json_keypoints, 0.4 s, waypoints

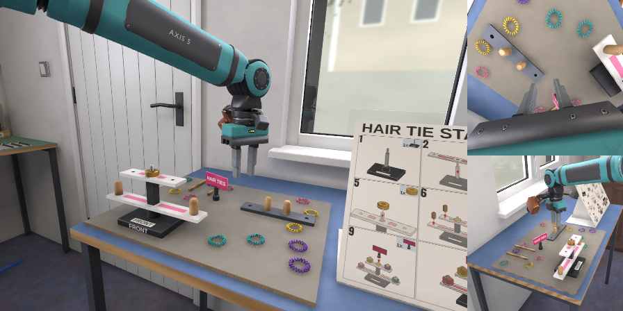R 678 -350 880, 0 0 -100, -82 58 0, 33. Camera 124 -531 1059, 91 35 -23, 36 -93 3
{"arm": {"points": [678.1, -350.1, 1000.2, 699.9, -364.9, 880.2, 656.3, -334.2, 880.3]}}

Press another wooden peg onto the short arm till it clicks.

{"arm": {"points": [706.1, -411.1, 966.4, 728.2, -426.7, 846.5, 684.5, -396.0, 846.3]}}
